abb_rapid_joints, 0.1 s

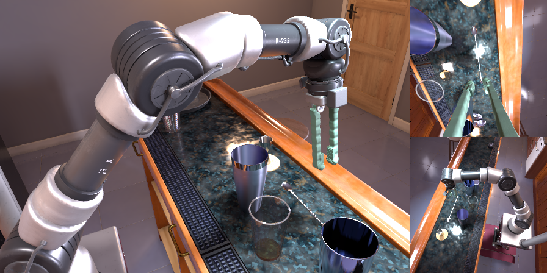R joints 20 34 33 70 -28 79 101, 636 -57 206, 4 -15 -99, 100 4 3, 21. Torso joints 332. Camera 199 -488 627, 30 80 -52, 92 -39 -7
MoveAbsJ [20.5,34.4,33.1,70.0,-27.6,79.4,100.7], vmax, fine, tool0;
g_MoveTo 21.1;
Set_torso [331.5];

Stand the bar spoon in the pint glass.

MoveAbsJ [20.7,36.6,32.4,72.1,-26.6,75.5,102.0], vmax, fine, tool0;
g_MoveTo 29.0;
